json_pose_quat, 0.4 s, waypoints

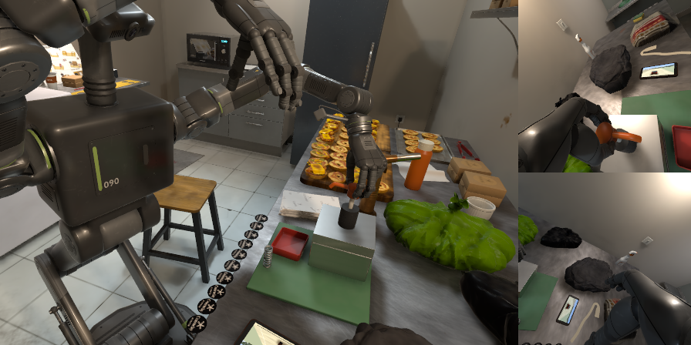R 436 46 501, 0 0 -100, 100 0 0, 96, tips 15 -12 123, 21 106 124, 4 106 125, -13 107 122, -28 104 102. L 513 360 227, 0 -1 -100, -80 60 -1, 23, tips 16 -27 124, 24 -65 125, 6 -64 126, -10 -41 58, -22 -41 52. Base. Camera 716 -326 606, -53 71 -46, 78 62 7
{"right": {"position": [0.436, 0.046, 0.501], "rotation": [0.001, -0.707, -0.707, 0.001], "gripper": 0.096, "thumb": [0.015, -0.012, 0.123], "index": [0.021, 0.106, 0.124], "middle": [0.004, 0.106, 0.125], "ring": [-0.013, 0.107, 0.122], "little": [-0.028, 0.104, 0.102]}, "left": {"position": [0.513, 0.360, 0.227], "rotation": [0.001, 0.445, -0.896, 0.004], "gripper": 0.023, "thumb": [0.016, -0.027, 0.124], "index": [0.024, -0.065, 0.125], "middle": [0.006, -0.064, 0.126], "ring": [-0.010, -0.041, 0.058], "little": [-0.022, -0.041, 0.052]}, "base": [0.000, 0.000, 0.000]}

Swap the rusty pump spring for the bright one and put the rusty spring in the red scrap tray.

{"right": {"position": [0.435, 0.045, 0.501], "rotation": [0.000, -0.707, -0.707, 0.000]}, "left": {"position": [0.512, 0.359, 0.239], "rotation": [0.001, 0.445, -0.896, 0.001], "gripper": 0.008, "thumb": [0.019, -0.059, 0.111], "index": [0.022, -0.049, 0.119], "middle": [0.005, -0.046, 0.117], "ring": [-0.011, -0.042, 0.057], "little": [-0.021, -0.041, 0.052]}}
